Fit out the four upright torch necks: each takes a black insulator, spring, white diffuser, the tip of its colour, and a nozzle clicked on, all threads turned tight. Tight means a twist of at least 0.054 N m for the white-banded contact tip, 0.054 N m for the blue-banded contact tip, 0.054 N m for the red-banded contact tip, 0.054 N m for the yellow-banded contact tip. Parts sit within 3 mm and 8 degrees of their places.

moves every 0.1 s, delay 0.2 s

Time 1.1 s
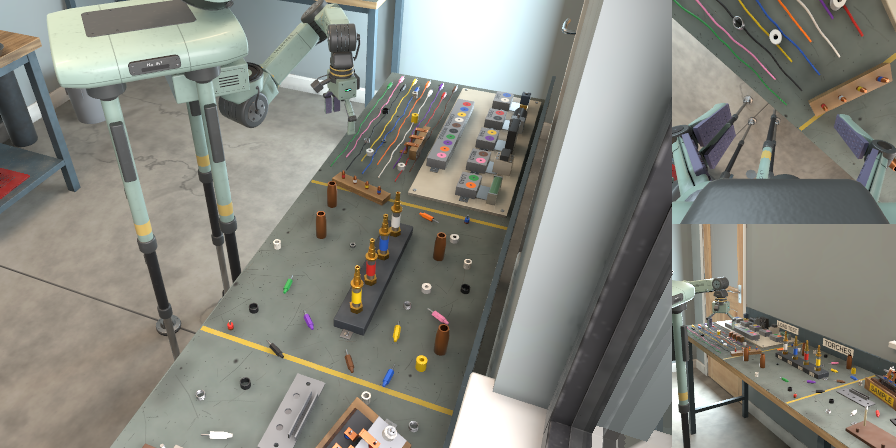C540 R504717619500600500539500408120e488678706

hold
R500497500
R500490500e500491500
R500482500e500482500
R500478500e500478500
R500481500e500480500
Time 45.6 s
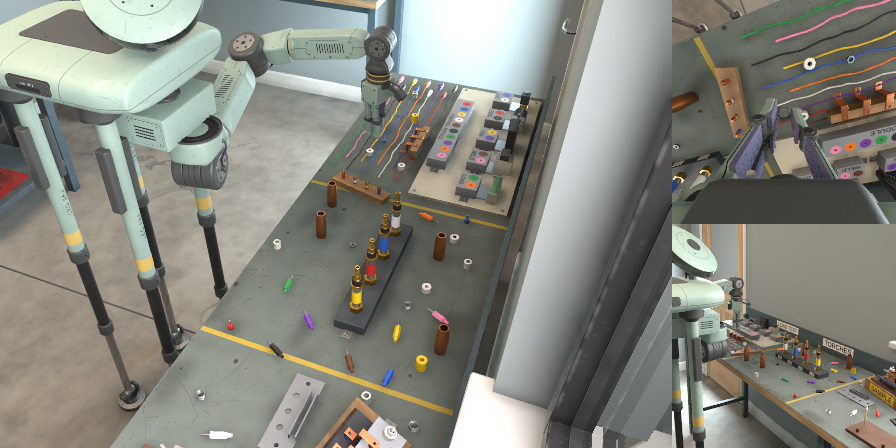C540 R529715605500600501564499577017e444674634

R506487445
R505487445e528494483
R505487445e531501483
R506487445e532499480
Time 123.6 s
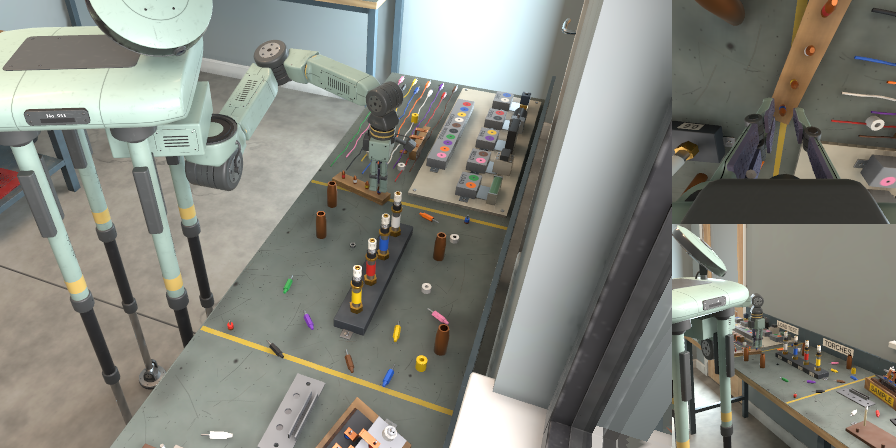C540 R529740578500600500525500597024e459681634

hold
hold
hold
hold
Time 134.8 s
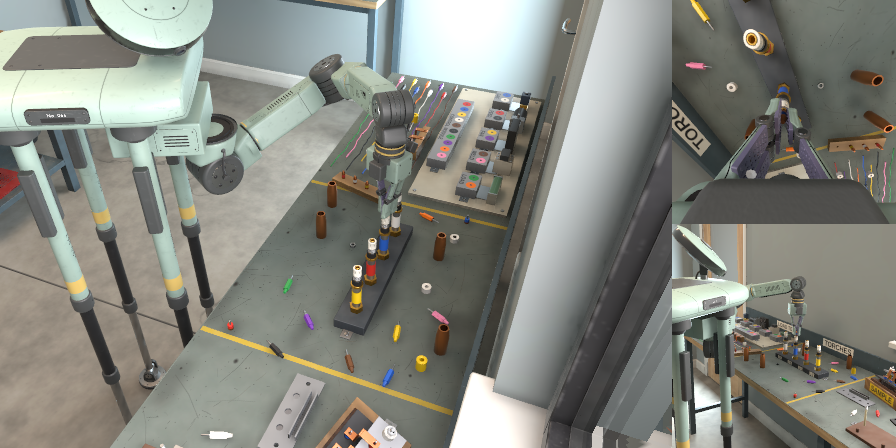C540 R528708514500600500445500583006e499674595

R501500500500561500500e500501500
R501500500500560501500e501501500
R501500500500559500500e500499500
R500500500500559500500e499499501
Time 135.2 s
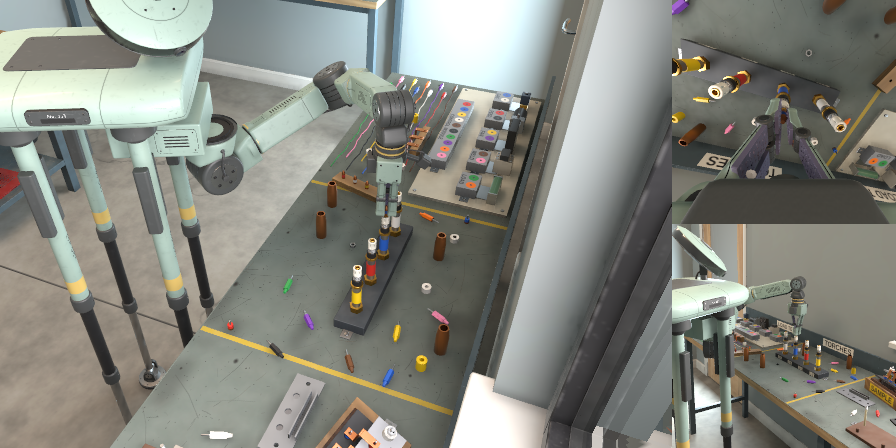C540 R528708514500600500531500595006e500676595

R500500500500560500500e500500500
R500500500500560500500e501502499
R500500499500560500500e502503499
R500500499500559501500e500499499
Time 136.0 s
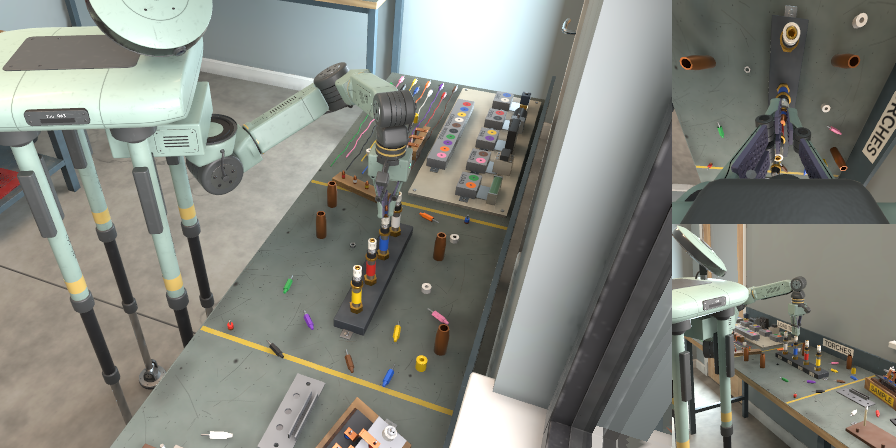C540 R529708514500600500587500451006e501676595

R499500500500560500500e499498500
R499500500500560500500e501501499
R499500500500560500500e499499500
R499500500500560500500e500500500
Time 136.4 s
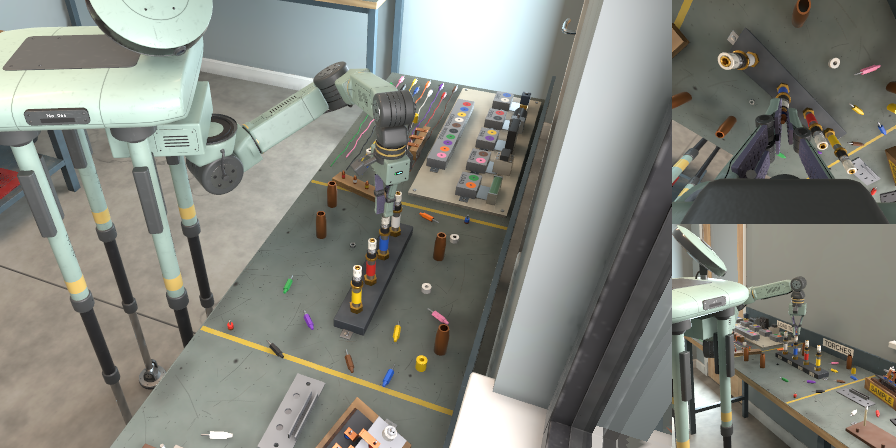C540 R528708513500600500516500401006e501677595

R499500500500560500500e499499501
R499500500500561500500
R499500501500556500500e507514497
R500500500500536500500
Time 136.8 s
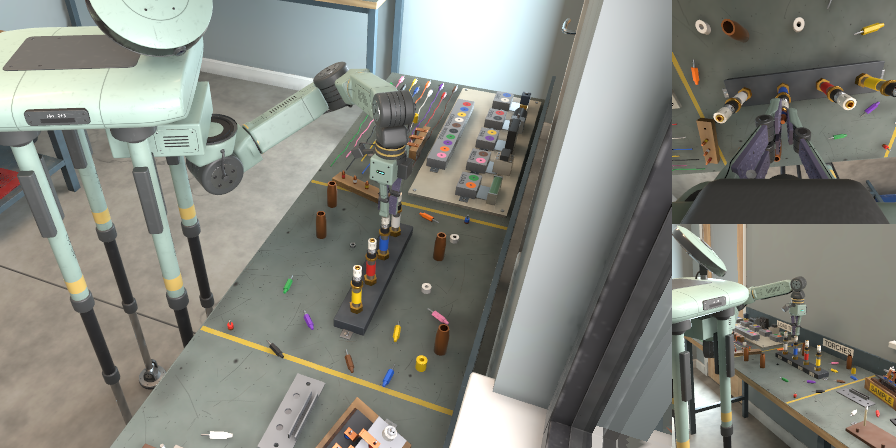C540 R528708514500600500426500433006e501678594

R500500500
hold
hold
R500500500500500500512
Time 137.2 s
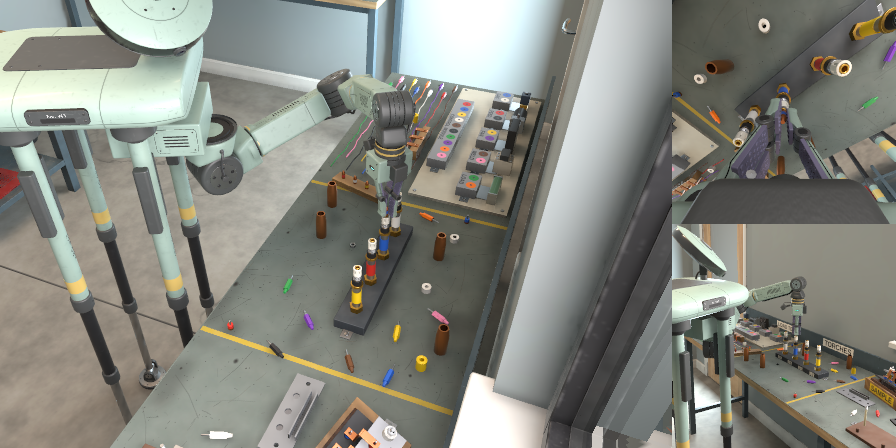C540 R528708514500600500413500450006e503680594

hold
hold
hold
hold
hold
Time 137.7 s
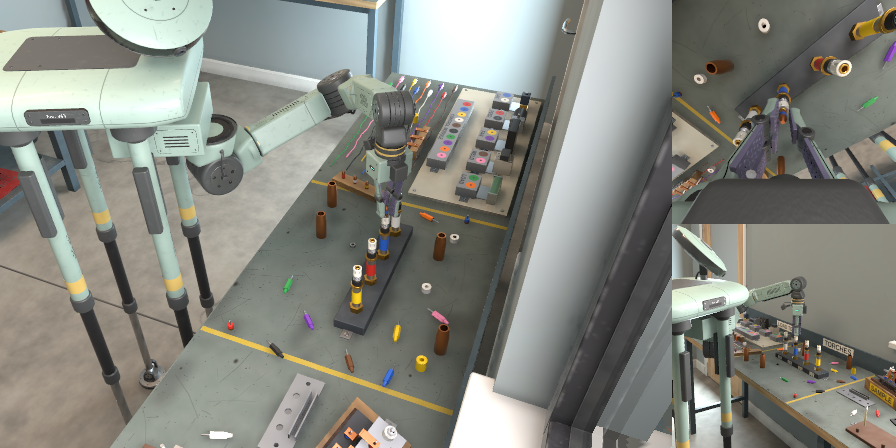C540 R528708514500600500413500450018e503680594

R500500500500487500500
R500500500500463500500
R500500500500446500500
R500500499500441500500
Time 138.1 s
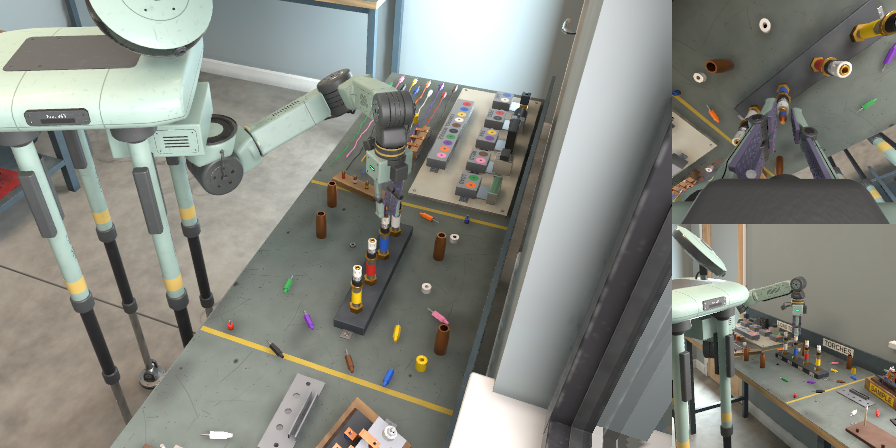C540 R528708514500600500428500431018e501678594

R501500499500441500500e487475502
R501499500500441500500e488479502
R501499500500440500500e494489501
R501500500500441500500e499500501
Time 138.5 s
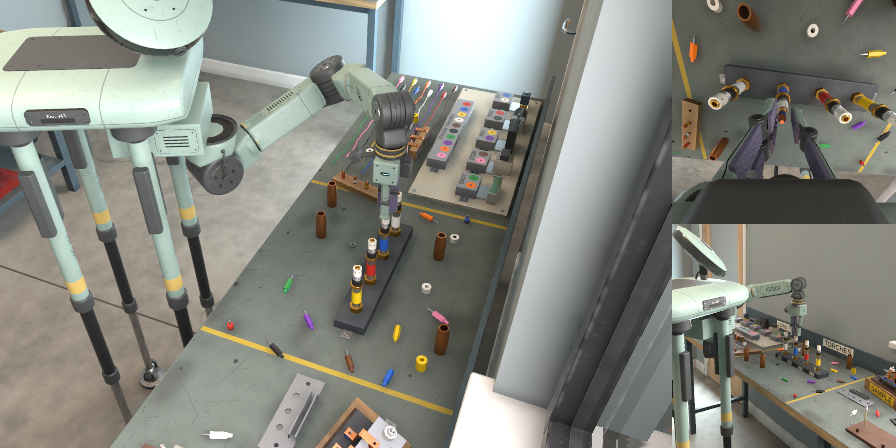C540 R528708513500600500497500400018e496668595

R501500500500440500500e500501501
R500500501500441500500e500502501
R500500501500440500500e500501501
R501500501500440500500e498498501
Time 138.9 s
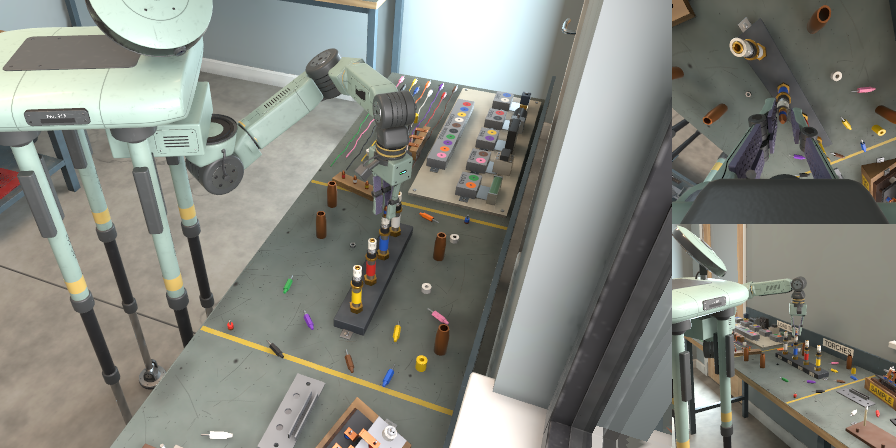C540 R528708513500600500581500442018e496668595

R501500501500441500500e499499501
R500500501500441500500e500501501
R499500500500440500500e500500501
R499500500500441500500e500501501
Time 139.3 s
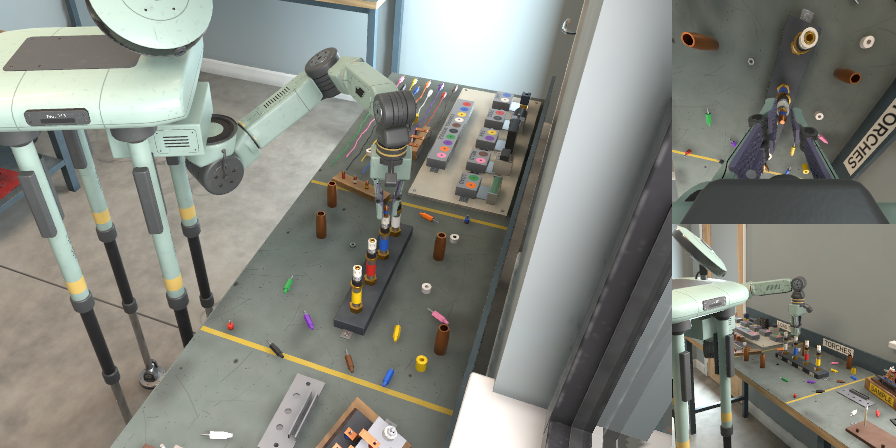C540 R529708514500600500599500516018e496668595

R499500500500440500500e500500501
R500500501500440500500e500501501
R500500501500440500500e500500500
R499500500500441500500e499499500
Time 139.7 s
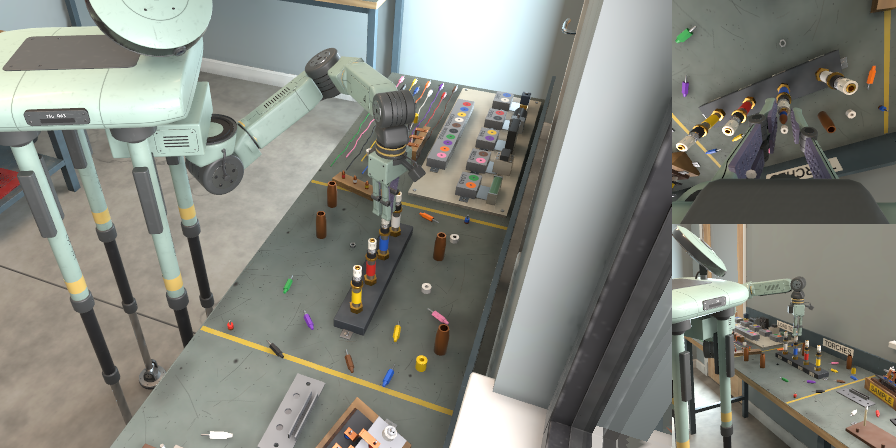C540 R528708514500600500551500586018e496668596

R499500500500440500500e501501500
R499500500500441500500e500500500
R499500499500441500500e499498499
R499500499500440500500e501502499
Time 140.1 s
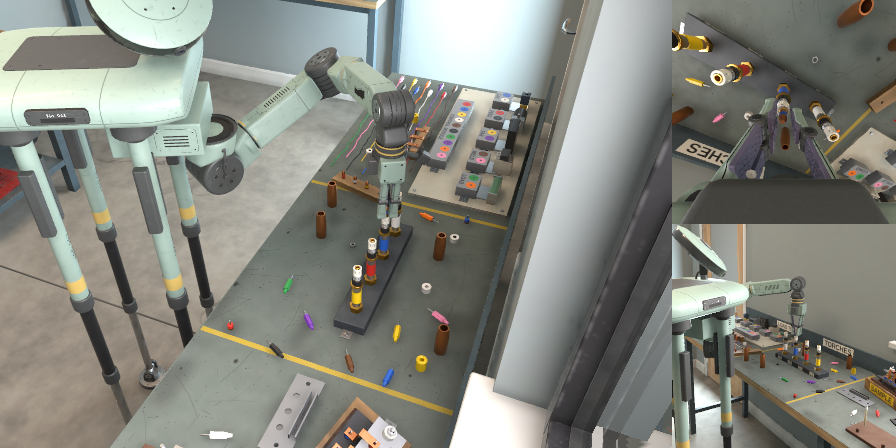C540 R528708514500600500456500590018e496668596

R500500499500440501500e498496499
R500500500500441501500e492485499
R500500500500452500489e493488500
R500500500500472500500
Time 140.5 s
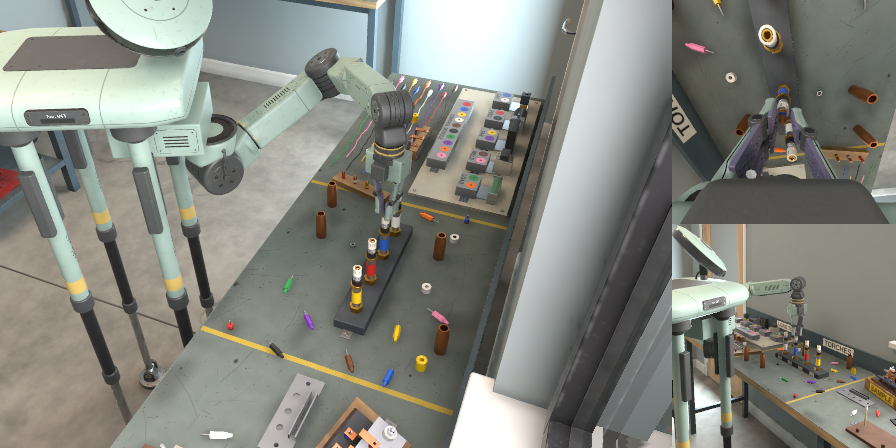C540 R528708514500600500406500534018e494665596

R500500500500490500500
R500500500500497500500
hold
hold
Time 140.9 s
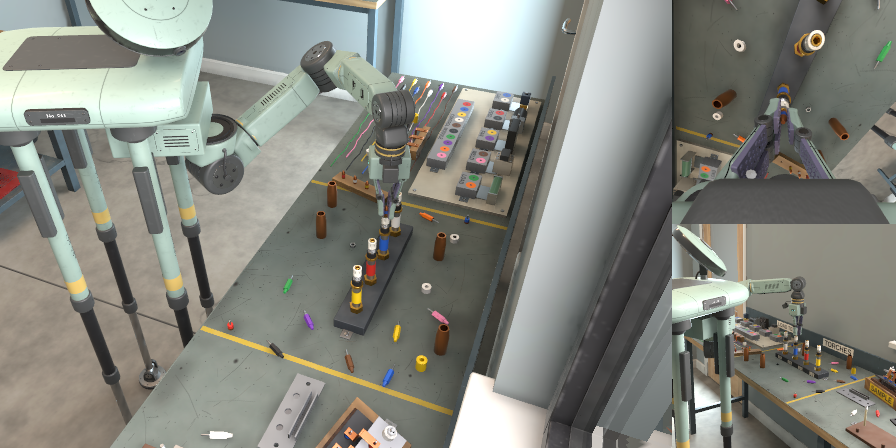C540 R528708514500600500400500498007e493664596

R500500500500501500497
hold
R500500500500500500500
hold
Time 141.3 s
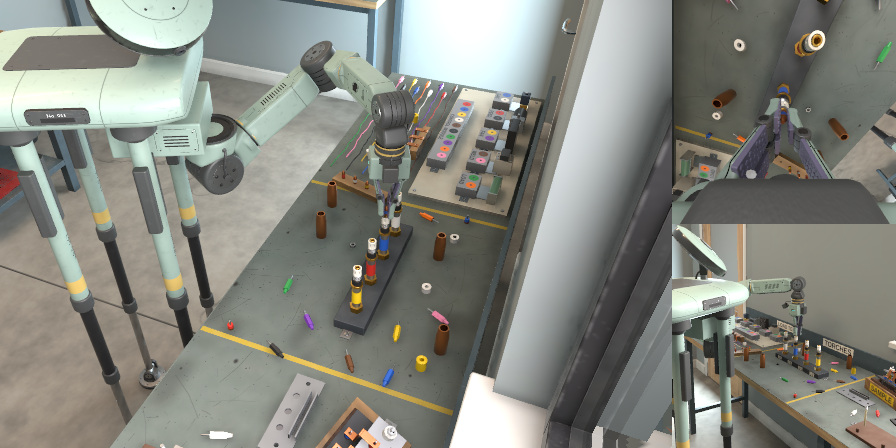C540 R528708514500600500400500498006e493664596

hold
R500500500500525500500
R500500501500549500500e514523501
R500500501500558500500
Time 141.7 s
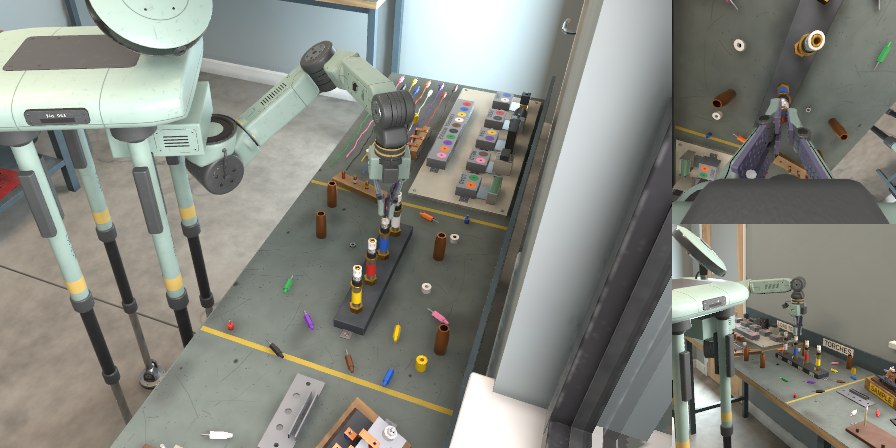C540 R528708514500600500401500512006e494665596

R500500500500559500500
R500500500500561500500
R500500500500560500500e505511499
R500500500500561500500e501503500
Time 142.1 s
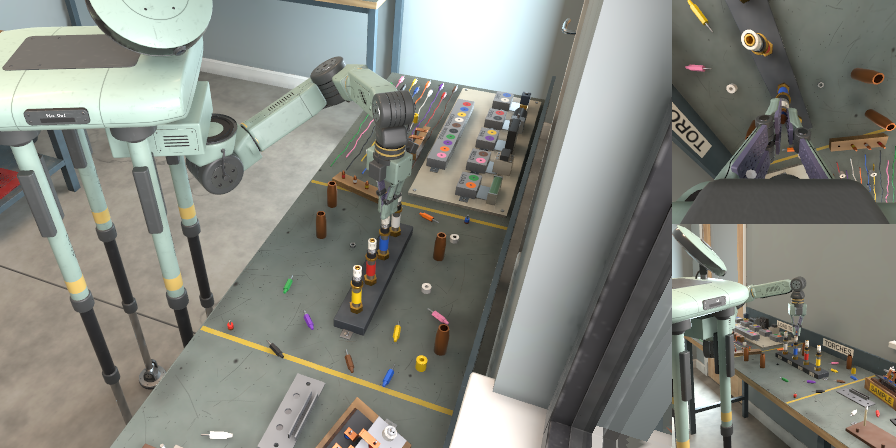C540 R528708514500600500455500589006e500675595

R501500500500561500500e500501501
R501500500499560500500e499498501
R500500500500560500500e500501500
R500500500500559500500e500499499
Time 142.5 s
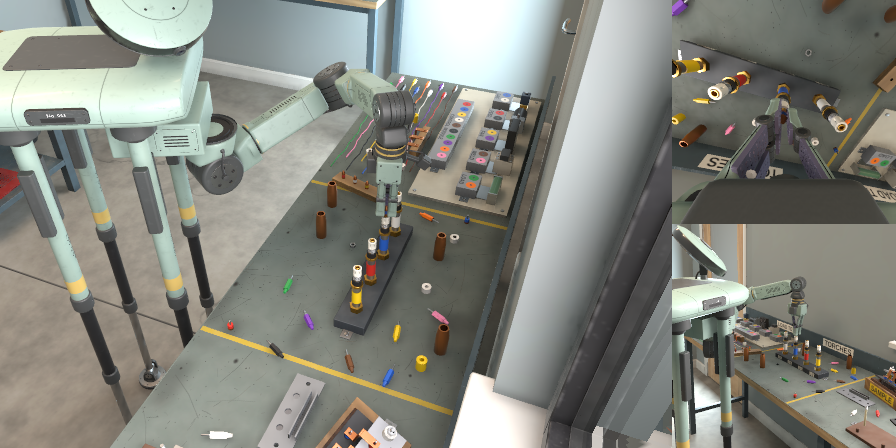C540 R528708514500600500532500595006e500676595

R500500500500560500500e502504499
R500500499500560500500e501501500
R500500499500561500500e501501499
R500500499500559500500e500500500
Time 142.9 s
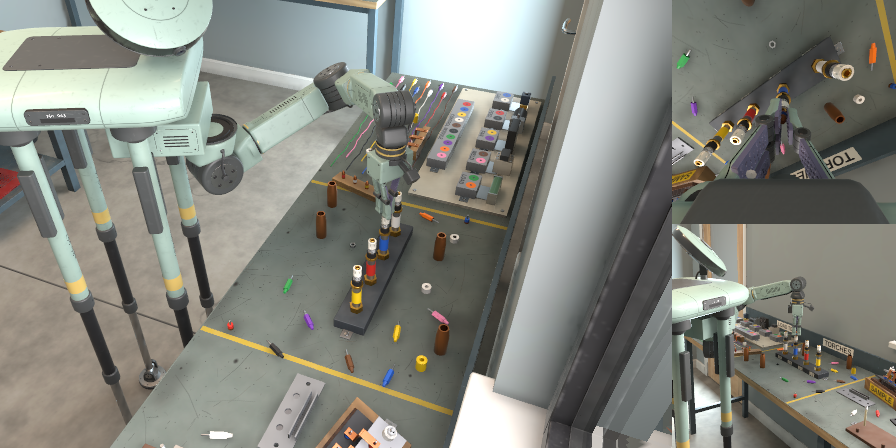C540 R529708514500600500597500524006e501677595

R500500499500560500500e499498499
R500500499500560500500e500500500
R500500500500561500500e500498499
R499500500500560500500e501501499
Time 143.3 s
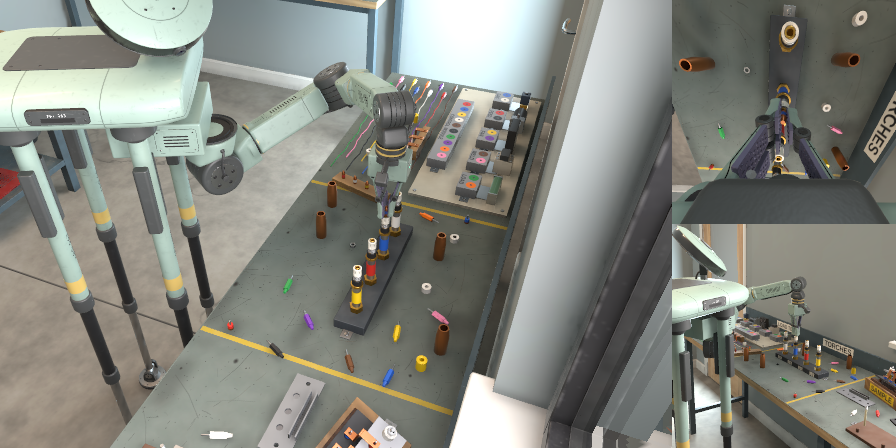C540 R529709514500600500580500440006e501677595

R499500500500560500500e500499499
R499500500500561500500e499498500
R499500500500560500500e500500500
R499500500500561500500e501502499
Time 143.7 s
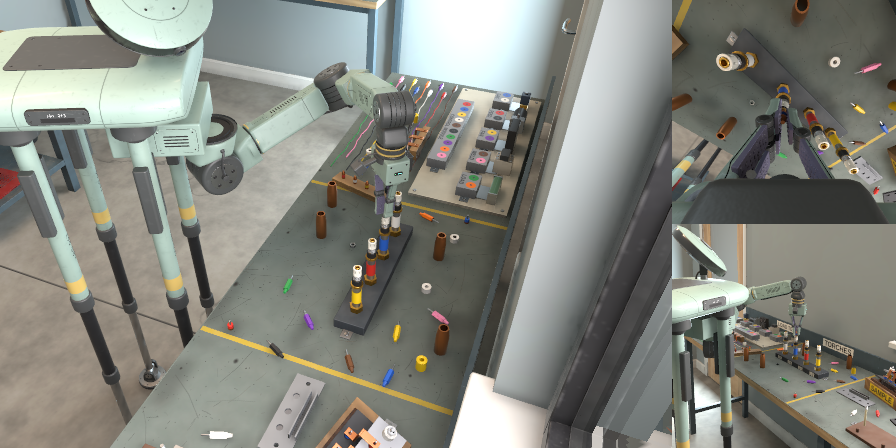C540 R528709513500600500515500401006e500676595

R499500500500561500500e502503499
R499500500500560500500
R499500500500555500500e505510498
R500500500500535500500
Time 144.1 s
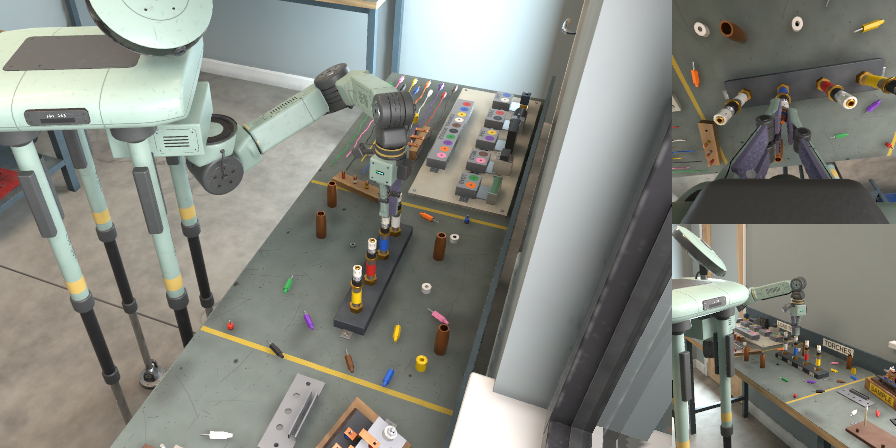C540 R528709514500600500432500427006e502679594

R500500500500514500500
hold
hold
R500500500500499500512
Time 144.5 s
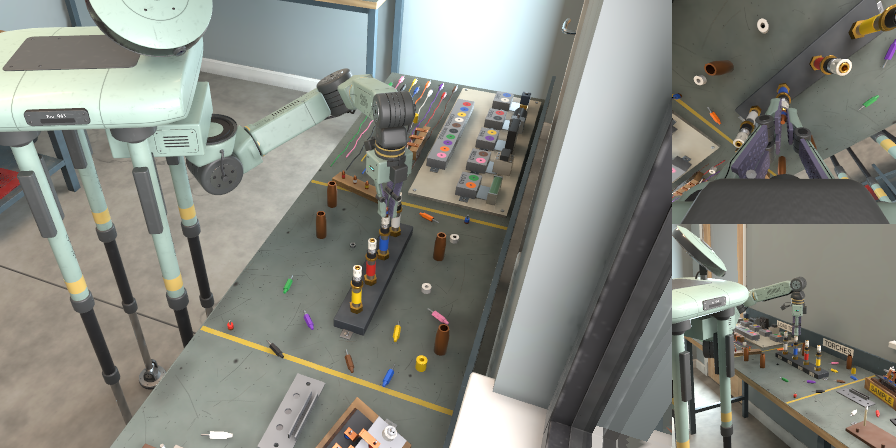C540 R528709514500600500413500451006e503680594

hold
R500500500500500500500
hold
R500500500500496500500
R500500500500475500500e494488503
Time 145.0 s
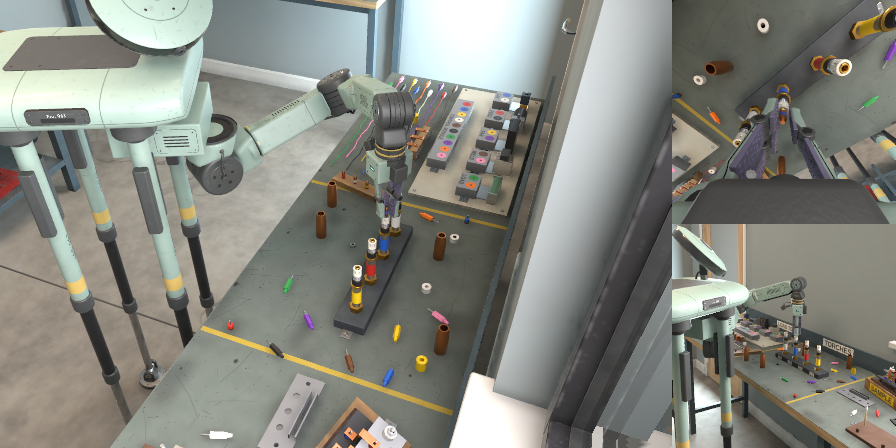C540 R528709514500600500413500451018e503680594

R500500500500453500500
R500499500500443500500
R501500499500441500500
R501500500500441500500
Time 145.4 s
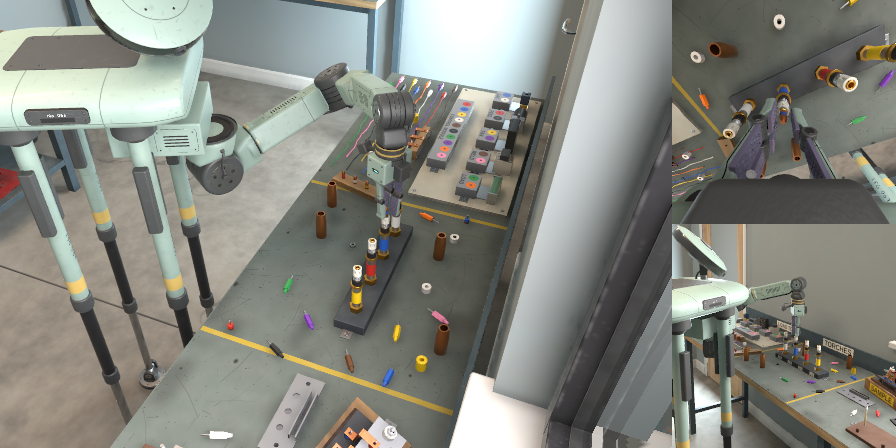C540 R528709514500600500444500417018e499673595

R501499500500440500500e493488501
R501499500500440500500e500500500
R501500500500441500500e499499500
R501500500500440500500e499500501
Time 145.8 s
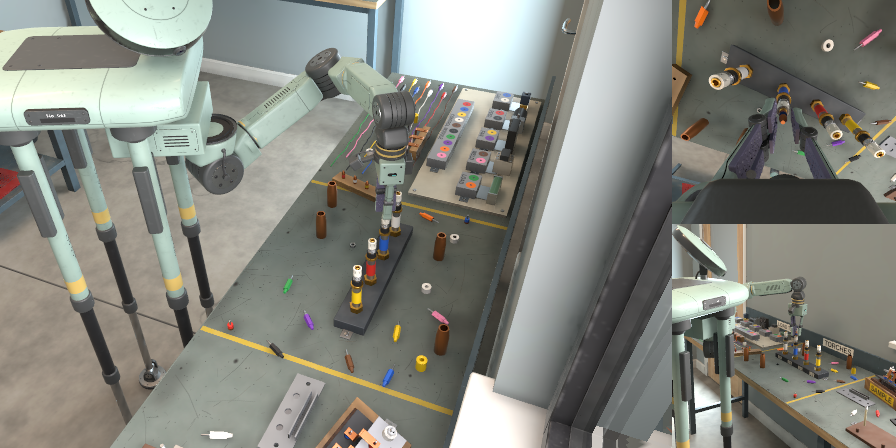C540 R528708513500600500538500408018e496668595

R500499501500440500500e501503501
R500500501500441500500e499499501
R500501501500440500500e500500501
R500500501500439500500e498498501
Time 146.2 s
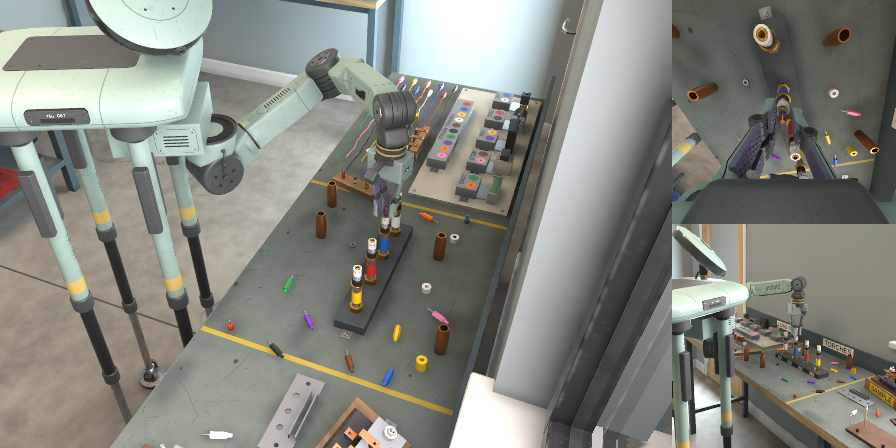C540 R529708514500600500592500460018e496668595

R500500500500441500500e499499500
R500499500500440500500e501502500
R499499500500441500500e499499501
R499500501500441500500e500500501
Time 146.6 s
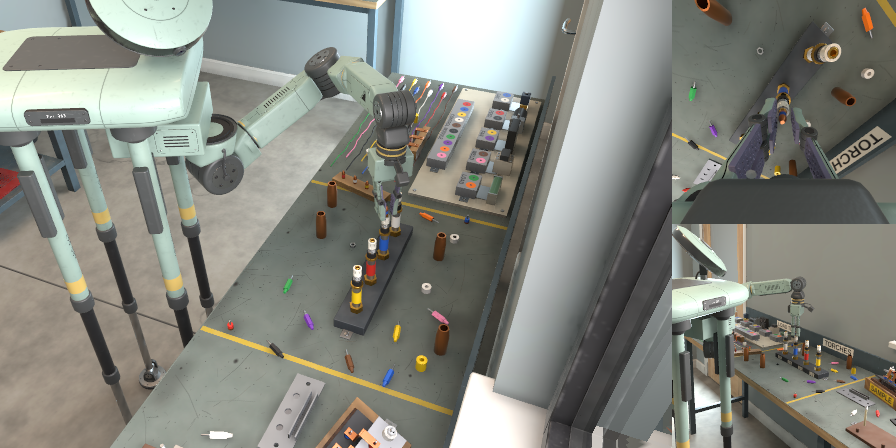C540 R529708514500600500588500547018e496668596

R499500501500441500500e501503501
R500500500500440500500e499499500
R500500500500441500500e500500500
R499500500500441500500e501501500
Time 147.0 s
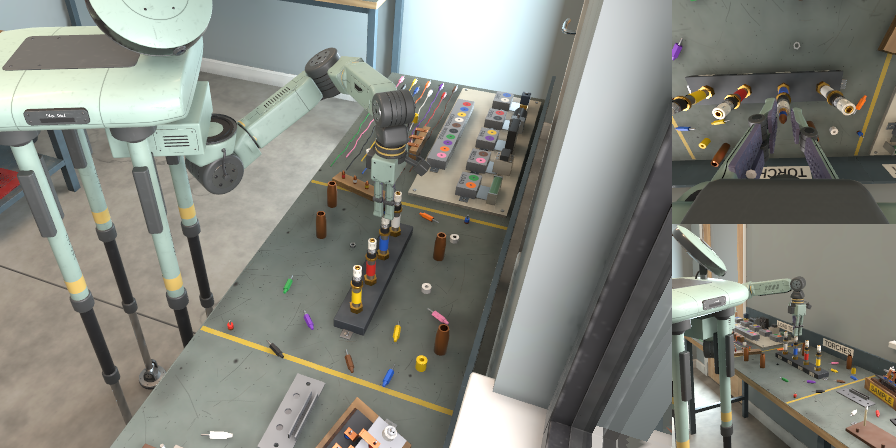C540 R528708514500600500509500600018e495668596

R499500500500440500500e500499500
R500500500500441500500e500500499
R499500499500440500500e497495499
R499500499500440501500e498496499
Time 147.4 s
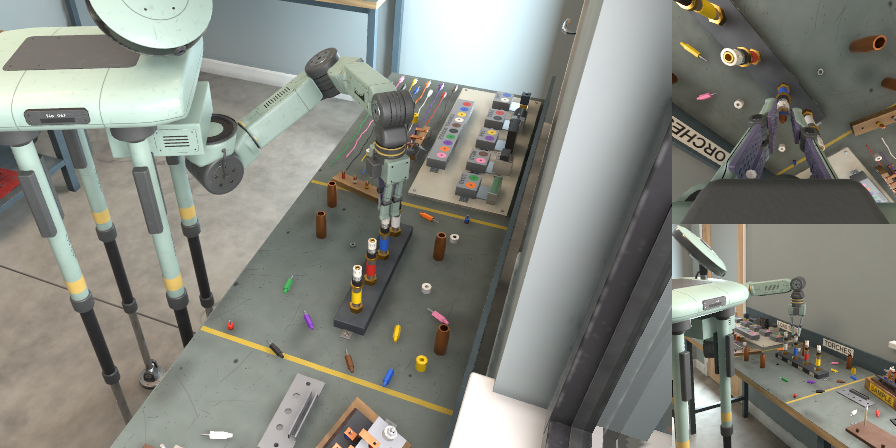C540 R528708514500600500429500571018e496668596

R500499500500445501489e497494500
R500500499500461500500
R500500500500482500500
R500500500500494500500
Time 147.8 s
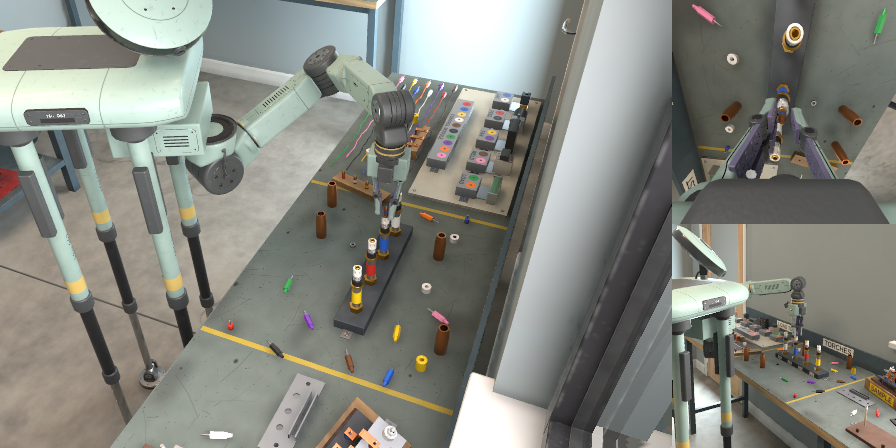C540 R528708514500600500400500503013e494665596

hold
hold
R500500500500501500497
hold
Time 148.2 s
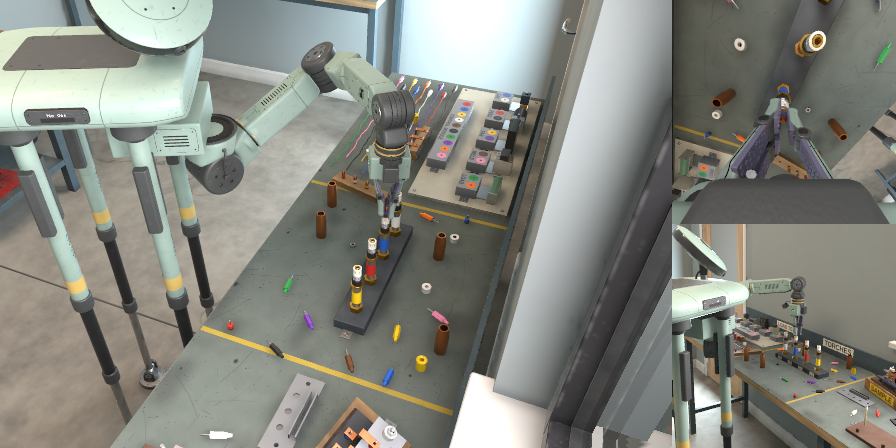C540 R528708514500600500400500497007e494664596

hold
R500500500500524500500
R500500500500549500500e514523500
R500500501500560500500
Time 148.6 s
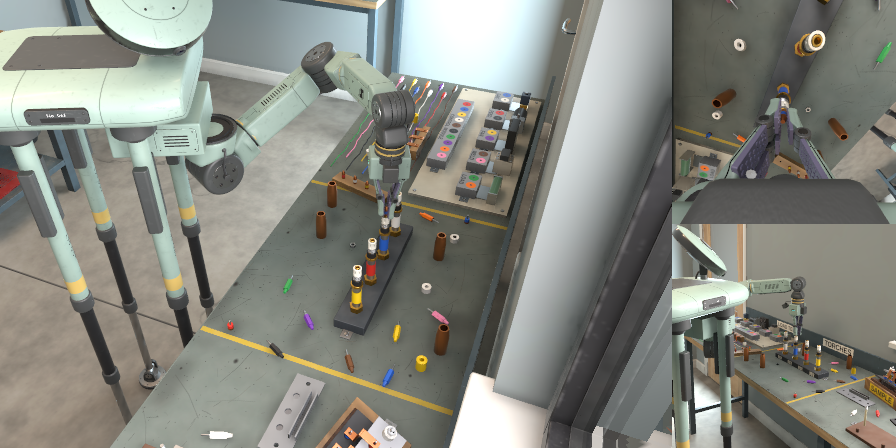C540 R528708514500600500400500502006e494666596

R500500501500560500500
R500500501500560500500e509518499
R500500500499559500500e505510499
R501500500500559500500e500501501
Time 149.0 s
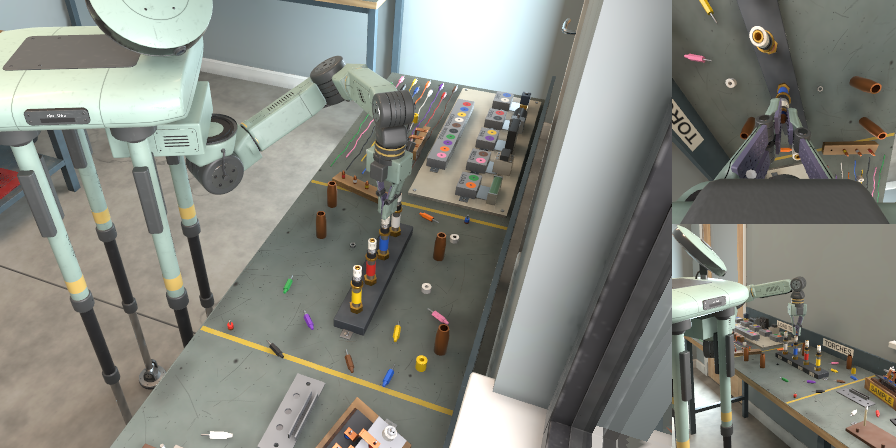C540 R528708514500600500437500578006e500676595

R501500500500560500500e501501499
R501500500500561500500e499499501
R501500500500561500500e500500500
R500500500500561500500e500500500
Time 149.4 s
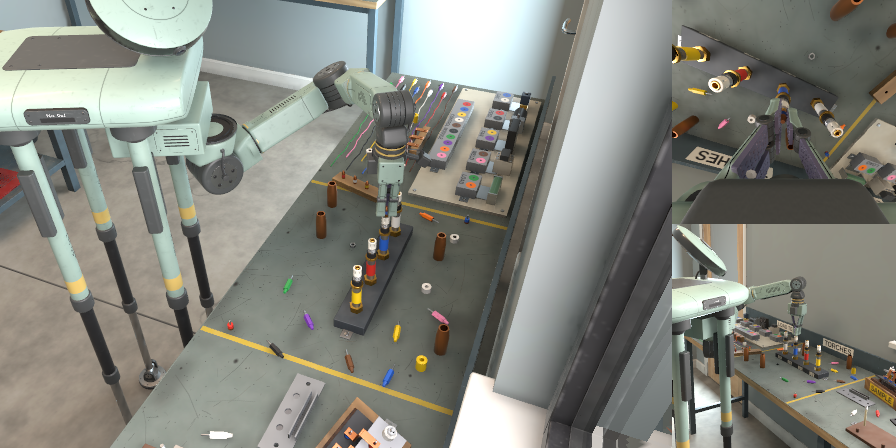C540 R528708514500600500520500598006e500676595

R500500500500560500500e499499500
R500500499500560500500e500501500
R500500499500560500500e501501499
R500500499500560500500e502503499
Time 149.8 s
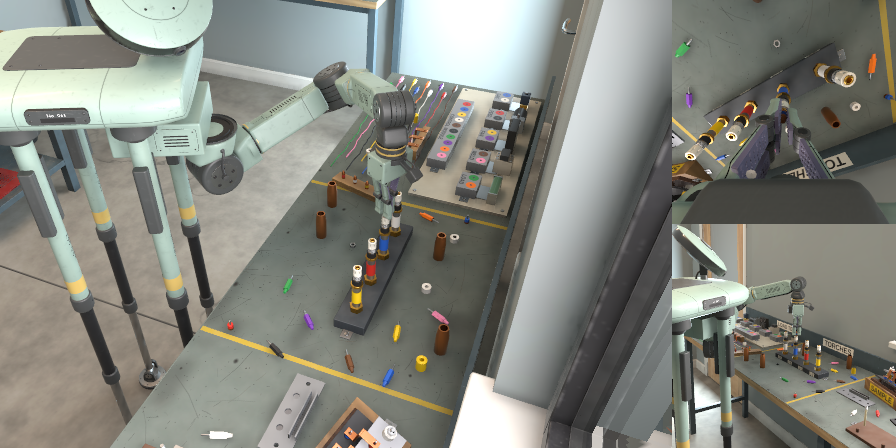C540 R529708514500600500589500545006e500676595

R500500499500561500500e500499500
R500500499500561500500e501501499
R500500500500561500500e499499501
R499500500500561500500e499499500
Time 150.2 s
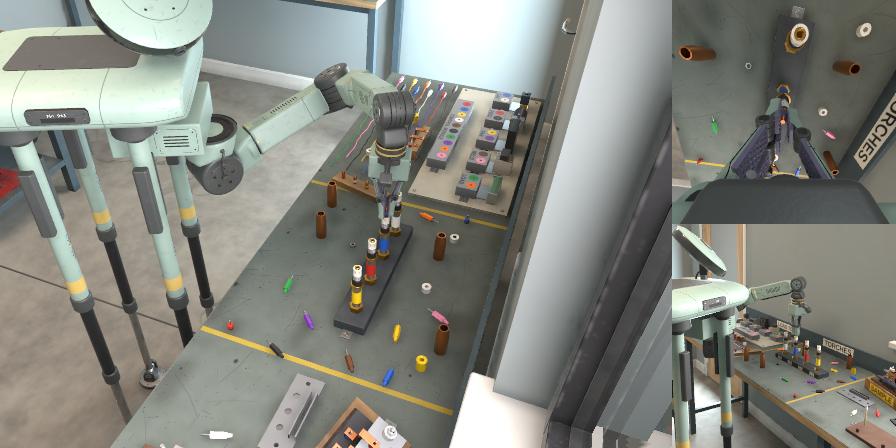C540 R529708514500600500592500460006e501677595

R499500500500560500500e500500500
R499500500500561500500e499498500
R499500500500561500500e501501499
R499500500500560500500e500499500
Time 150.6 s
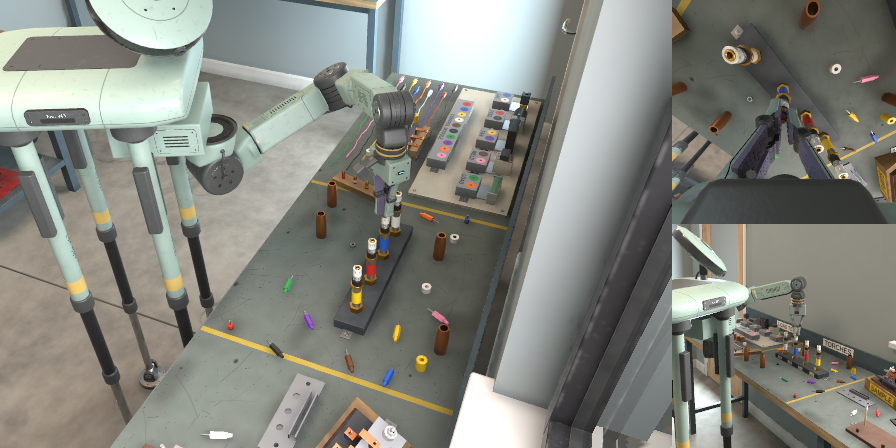C540 R528708513500600500514500401006e501676595

R499500500500561500500e503504498
R499500500500559500500e503506499
R500500500500557500500e502504499
R500500500500535500500
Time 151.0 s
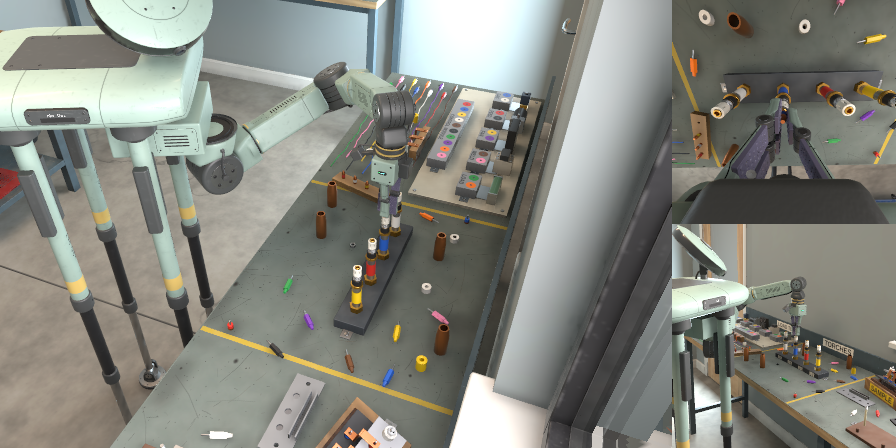C540 R528709513500600500440500420006e501678594

R500500500
R500500500500502500500
hold
hold
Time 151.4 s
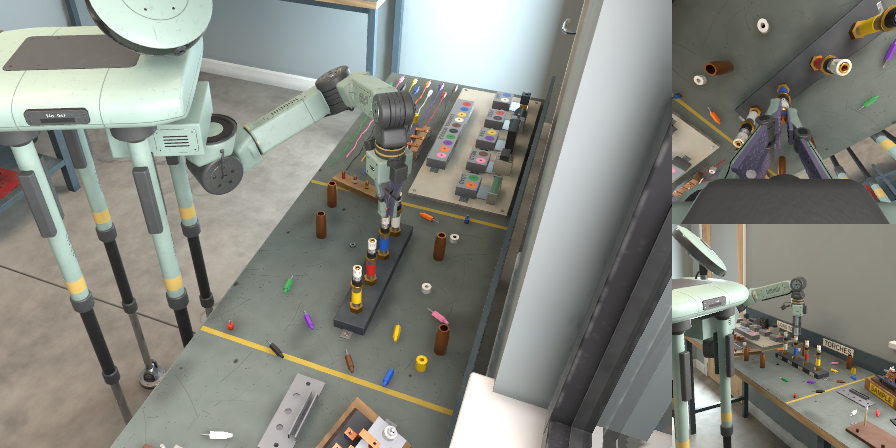C540 R528709514500600500413500451006e502679594

R500500500500500500512
hold
hold
hold
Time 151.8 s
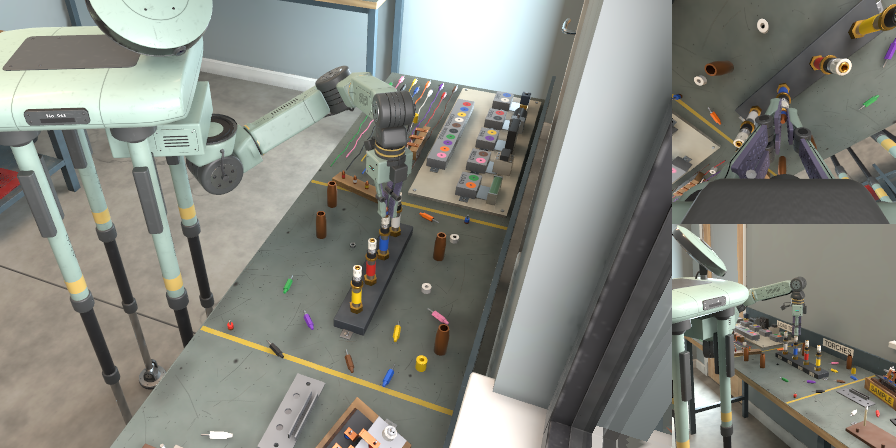C540 R528709514500600500412500452010e502679594

R500500500500496500500
R500500500500477500500
R500500500500457500500
R500500499500448500500e488477503
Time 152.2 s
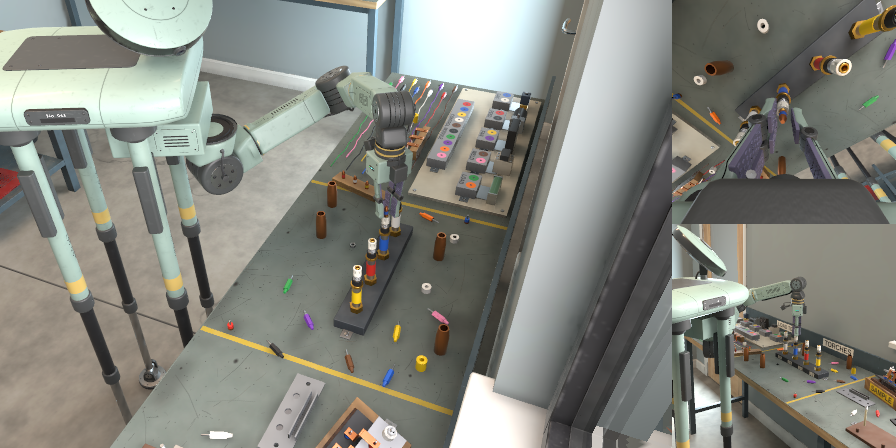C540 R528709514500600500420500440018e501677595

R501500500500446500500
R501500500500446500500
R501500500500446500500e495493500
R501500500500445500500e501503500
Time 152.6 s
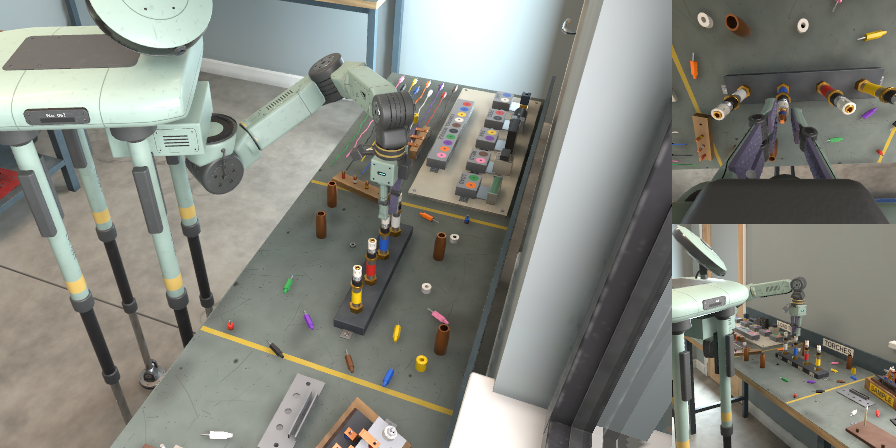C540 R528709513500600500486500401018e496668595

R501500500500445500500e501502500
R501499501500446500500e501502501
R500500501500445500500
R500500500500446500500e499499501
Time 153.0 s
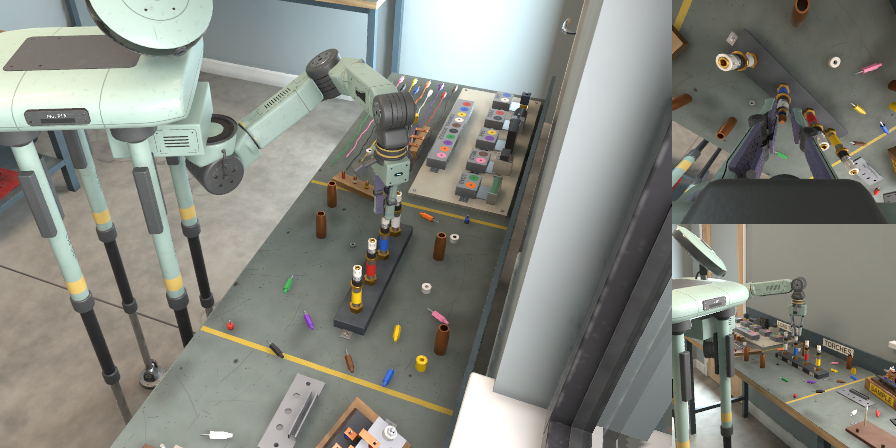C540 R529709513500600500554500416018e496668595

R500500500500446500500e500501501
R501500500500446500500e501503501
R500500501500446500500e501503501
R500500501500444500500e499499501
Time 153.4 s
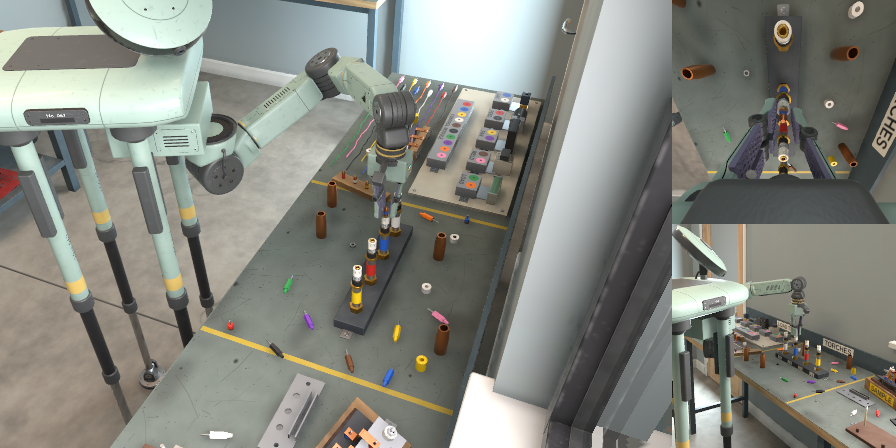C540 R529709514500600500598500480018e496668595

R500500501500444500500e501502501
R500500501500445500500e500501501
R499500500500448500482e501503501
R499500500500466500500
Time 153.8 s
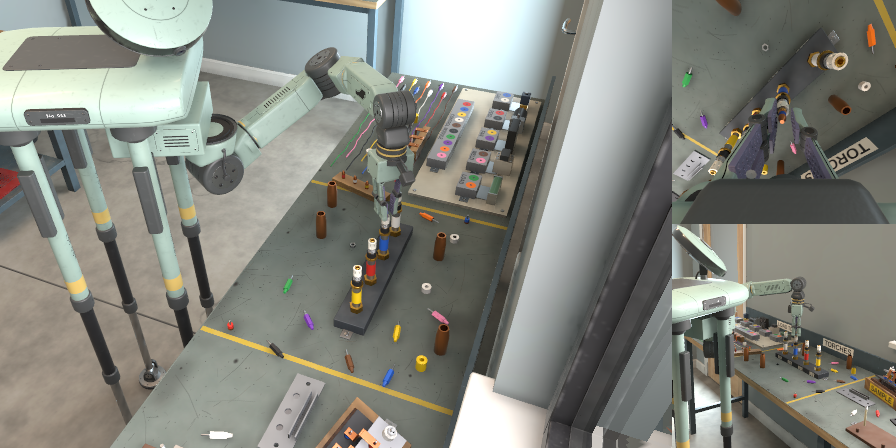C540 R529709514500600500575500566018e496668596

R500500500500484500500
hold
hold
R500500500500500500500
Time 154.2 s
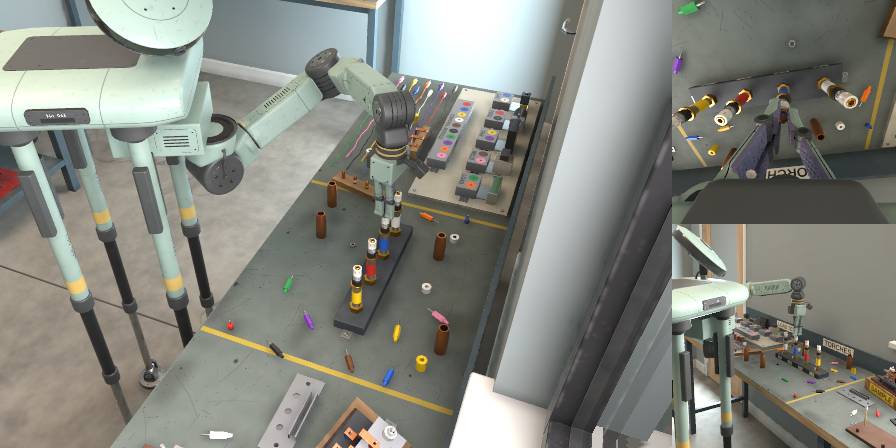C540 R528709514500600500549500587007e496668596

hold
hold
R500500500500523500500
R501500500500545500500
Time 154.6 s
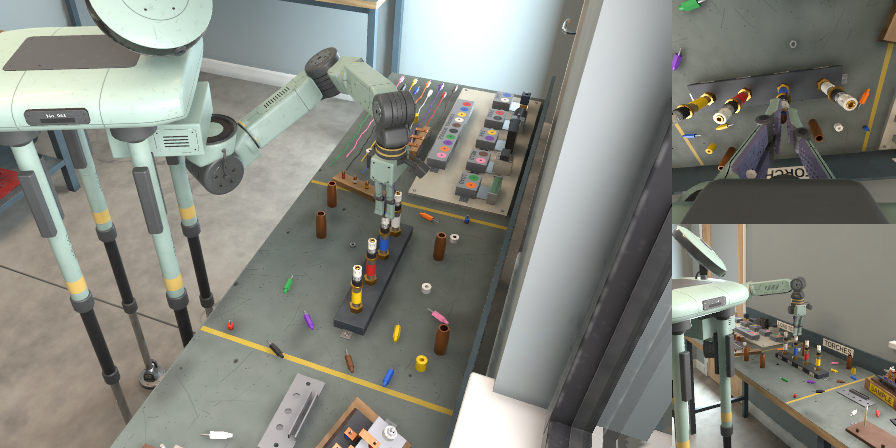C540 R528709514500600500549500587006e496668596

R501500500500554500500
R501500499500554500500
R500500499500555500500e506511498
R500500499500554500500e502503499
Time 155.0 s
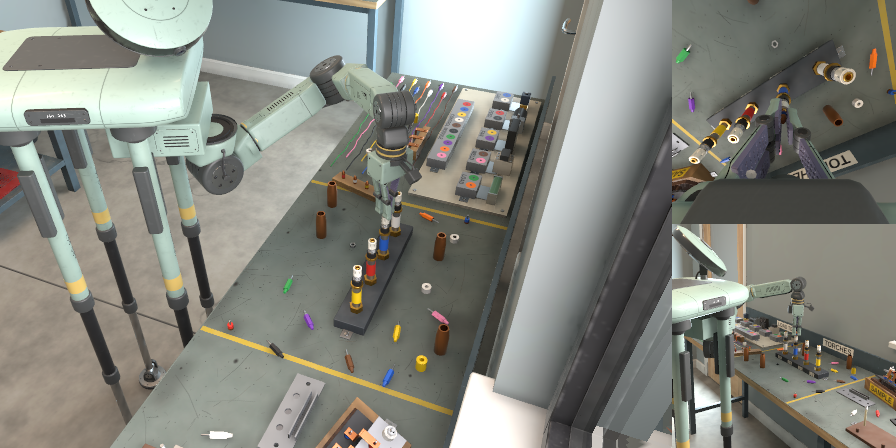C540 R529709514500600500595500532006e500676595

R500500499500555500500e499498500
R500500499500555500500e500500500
R500500499500554500500e500499500
R500500499500556500500e501502500
